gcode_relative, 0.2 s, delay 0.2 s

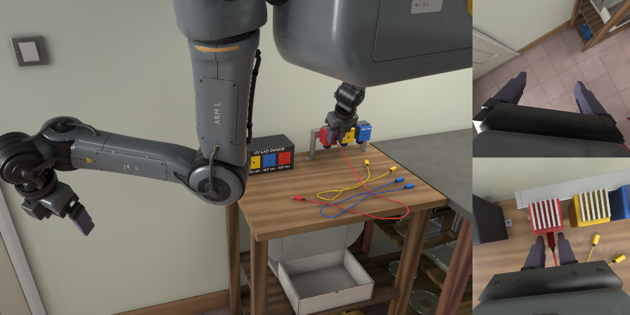R 538 -412 114, 39 -12 -91, -21 -98 4, 27. L 335 483 203, 37 -20 -91, -75 -64 -16, 94. Base. Camera -403 440 663, 80 -39 -45, -45 -89 -2

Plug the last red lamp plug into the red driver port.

T1 G91 G1 X-20.6 Y19.6 Z10.8 A0.1 B0.0 C4.4 S27.2
